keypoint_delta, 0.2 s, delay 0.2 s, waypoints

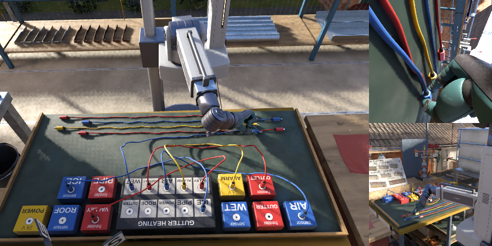R 275 819 643, 75 60 -26, 30 4 95, 0, tips 13 41 120, 15 64 123, 7 33 72, -8 28 64, -17 31 56. Base. Camera 849, 0 77 64, 100 0 0

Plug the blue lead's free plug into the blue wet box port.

R499491500499500499499500499t506526487i505470489m500500498r500500498l500500501 B499500500
